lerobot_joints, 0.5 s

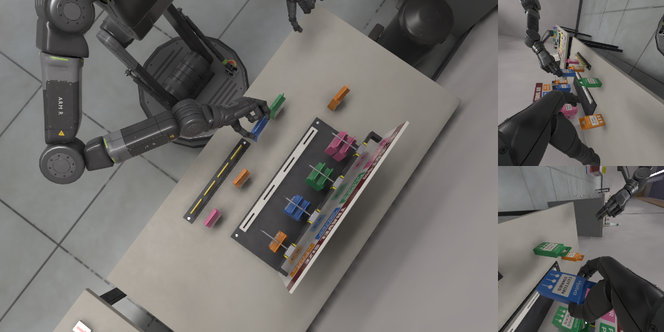R joints 42 56 -67 121 41 -31 -41, 439 -116 205, 74 5 -67, -8 100 0, 50, tips 15 14 124, 23 79 125, 6 79 125, -10 43 56, -22 41 51. L joints 6 81 -36 130 67 -20 -60, 358 242 202, 66 0 -75, 0 100 0, 96, tips 15 12 123, 24 -106 124, 7 -107 125, -10 -40 65, -21 -39 59. Torso joints 392. Base. Camera 572 -341 1302, -8 11 -99, 80 60 0
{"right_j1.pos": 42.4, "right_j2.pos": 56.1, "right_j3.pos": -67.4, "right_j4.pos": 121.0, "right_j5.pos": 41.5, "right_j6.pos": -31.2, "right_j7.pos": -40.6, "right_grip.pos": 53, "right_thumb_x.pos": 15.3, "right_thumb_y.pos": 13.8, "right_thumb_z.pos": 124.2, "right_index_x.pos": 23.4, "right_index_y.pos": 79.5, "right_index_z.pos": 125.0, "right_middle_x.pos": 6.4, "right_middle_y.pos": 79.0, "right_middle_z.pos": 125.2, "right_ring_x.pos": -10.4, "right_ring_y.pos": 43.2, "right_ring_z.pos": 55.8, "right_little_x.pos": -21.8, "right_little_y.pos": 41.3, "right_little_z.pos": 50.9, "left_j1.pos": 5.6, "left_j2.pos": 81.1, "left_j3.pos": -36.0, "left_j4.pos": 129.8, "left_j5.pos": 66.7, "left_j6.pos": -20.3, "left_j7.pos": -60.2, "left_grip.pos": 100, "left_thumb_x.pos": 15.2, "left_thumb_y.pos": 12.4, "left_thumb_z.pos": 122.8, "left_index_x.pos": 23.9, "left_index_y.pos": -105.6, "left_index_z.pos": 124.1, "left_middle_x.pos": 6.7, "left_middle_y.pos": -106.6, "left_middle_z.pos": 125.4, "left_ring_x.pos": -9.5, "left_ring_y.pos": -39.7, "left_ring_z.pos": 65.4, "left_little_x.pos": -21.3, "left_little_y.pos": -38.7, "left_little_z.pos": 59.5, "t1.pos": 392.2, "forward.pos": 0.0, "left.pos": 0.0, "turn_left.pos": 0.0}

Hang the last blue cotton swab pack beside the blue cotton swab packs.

{"right_j1.pos": 57.4, "right_j2.pos": 58.2, "right_j3.pos": -77.8, "right_j4.pos": 100.4, "right_j5.pos": 81.7, "right_j6.pos": -20.7, "right_j7.pos": -74.8, "right_grip.pos": 37, "right_thumb_x.pos": 16.0, "right_thumb_y.pos": 27.9, "right_thumb_z.pos": 122.3, "right_index_x.pos": 22.8, "right_index_y.pos": 73.7, "right_index_z.pos": 124.4, "right_middle_x.pos": 6.2, "right_middle_y.pos": 71.2, "right_middle_z.pos": 123.4, "right_ring_x.pos": -10.2, "right_ring_y.pos": 42.8, "right_ring_z.pos": 55.8, "right_little_x.pos": -21.3, "right_little_y.pos": 41.3, "right_little_z.pos": 50.9, "left_j1.pos": 5.6, "left_j2.pos": 81.1, "left_j3.pos": -36.0, "left_j4.pos": 129.8, "left_j5.pos": 66.7, "left_j6.pos": -20.3, "left_j7.pos": -60.2, "left_grip.pos": 100, "left_thumb_x.pos": 15.5, "left_thumb_y.pos": 11.8, "left_thumb_z.pos": 122.7, "left_index_x.pos": 24.0, "left_index_y.pos": -105.6, "left_index_z.pos": 124.1, "left_middle_x.pos": 6.6, "left_middle_y.pos": -106.5, "left_middle_z.pos": 124.6, "left_ring_x.pos": -9.5, "left_ring_y.pos": -39.7, "left_ring_z.pos": 65.5, "left_little_x.pos": -21.1, "left_little_y.pos": -38.8, "left_little_z.pos": 59.5, "t1.pos": 392.2, "forward.pos": 0.1, "left.pos": -0.1, "turn_left.pos": 0.0}
